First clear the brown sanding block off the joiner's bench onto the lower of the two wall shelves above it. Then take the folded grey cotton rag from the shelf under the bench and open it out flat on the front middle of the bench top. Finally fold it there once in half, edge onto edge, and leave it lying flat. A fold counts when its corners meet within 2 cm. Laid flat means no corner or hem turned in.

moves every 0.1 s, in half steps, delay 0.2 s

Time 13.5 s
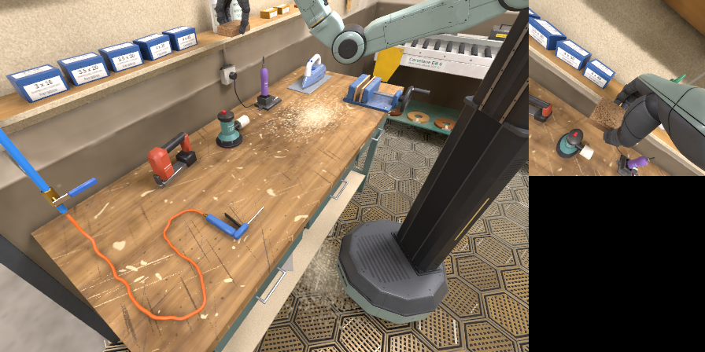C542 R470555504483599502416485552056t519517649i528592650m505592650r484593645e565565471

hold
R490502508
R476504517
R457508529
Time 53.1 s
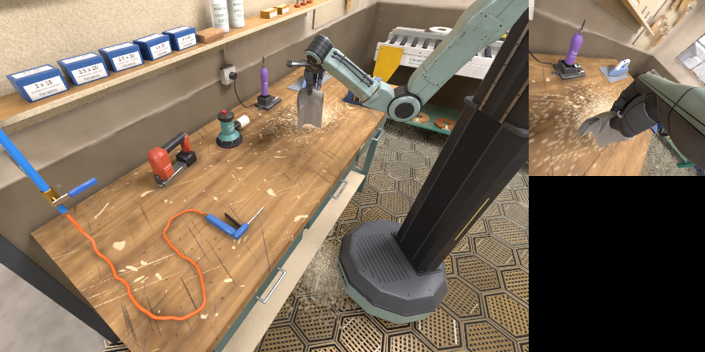C542 R545625520504599514527486595001t518546647i527566649m505566649r484563646e613608455

R478570449482506507500
R478572431478500507500r499499500
R480572431478500507500
R480570431478500509500
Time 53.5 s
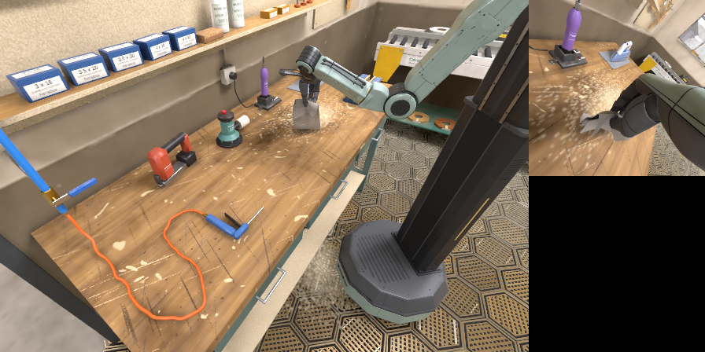C542 R541639511501600501532499595001t518546647i527566649m505566649r484562646e612608454

R478564433476500509500
R478554433476498507500
R478546435478498507500
R478540435478500509500
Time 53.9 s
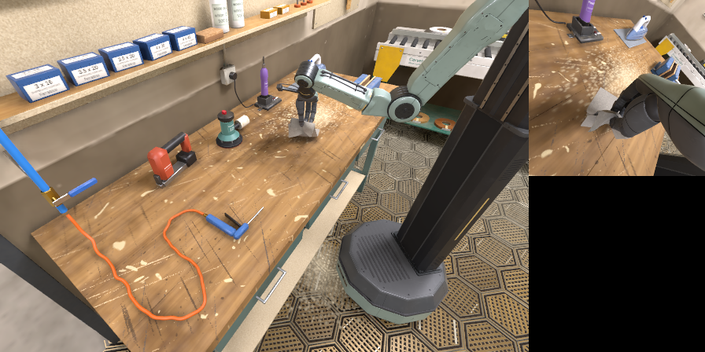C542 R536653495495599485532516593001t518546647i527566649m505566649r483562646e614609451

R482538439480500507500
R487534454
R491534470500500500500
R496532490514500496500
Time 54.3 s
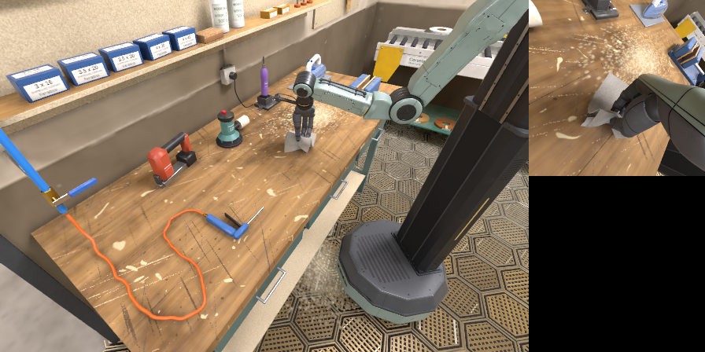C542 R531663481491596473531528591001t518546647i527566649m505566649r483562646e614609449

R502532506528500493500
R504528514532500491500
R504522512528500491500m500499500
R502514510522500493500
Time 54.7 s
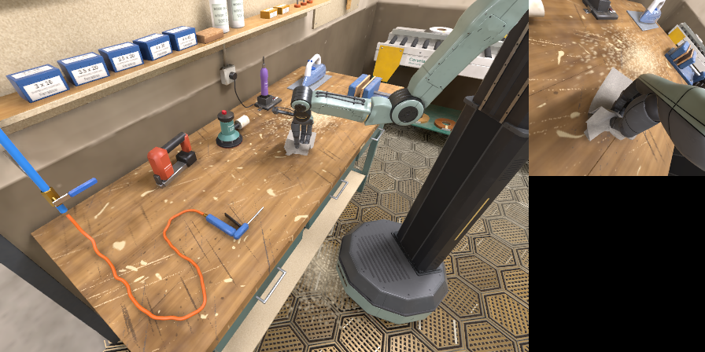C542 R531669482496599489532512594000t518546647i527566649m505566649r483562646e613609446

R502510506514500496500
hold
hold
R500504502i500495499
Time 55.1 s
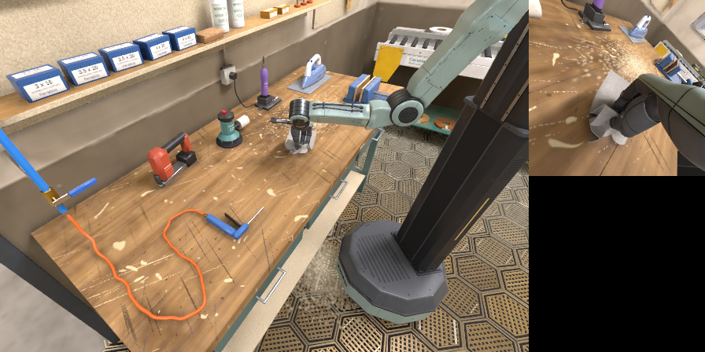C542 R532671484500600500532500595001t518546647i527566649m505566649r483562646e611608445

hold
hold
Rm500498499
R500504496t502506499i499497499
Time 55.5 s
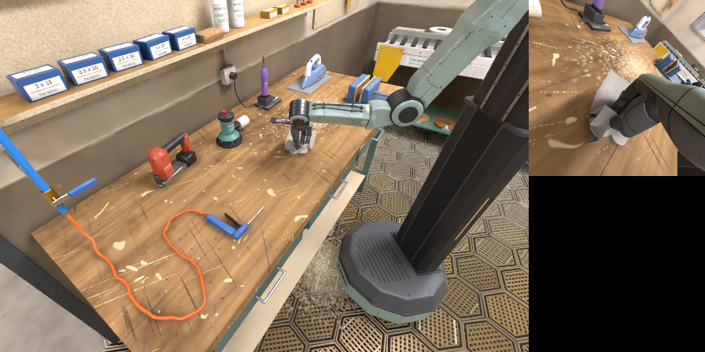C542 R532671484500600500532500595001t518546647i528565650m505565649r483562646e611608445

R498504490t502502500i500500499m500502500r500504500
R498504488t501497501i500505500m500505500r500509500
R498504488500500500500
R496504488t501492502i500507501m500506501r500508500
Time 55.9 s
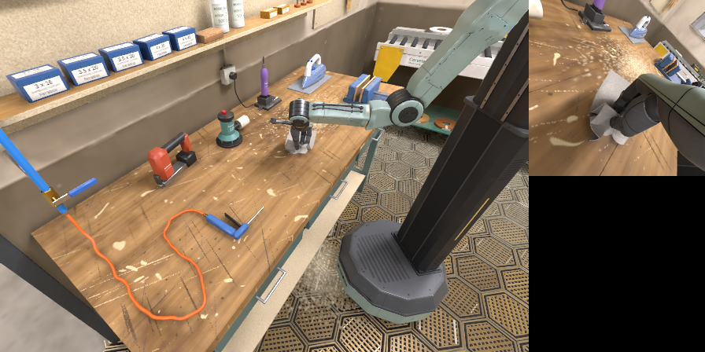C542 R531671483500600500532500595004t519545648i527569649m505569649r483568646e611608444

R496504488i500504501m500503501r500503500
R498504488t501490501i500506500m500505500r500505500
R498504486t501494501i500503500m500502500r500501500
R496506486t501491500i499505499m500504500r500504500
